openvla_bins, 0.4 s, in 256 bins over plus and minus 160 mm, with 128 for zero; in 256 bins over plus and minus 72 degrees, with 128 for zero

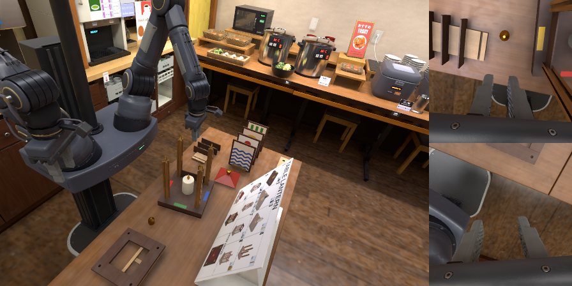R -386 70 594, -11 78 62, -1 62 -78, 42. L -79 -27 976, -9 74 67, -36 60 -71, 18. Base. Camera 772, 11 -78 -61

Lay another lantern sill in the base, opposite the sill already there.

128 128 128 128 128 128 98 130 119 200 127 135 133 41 128 128 128
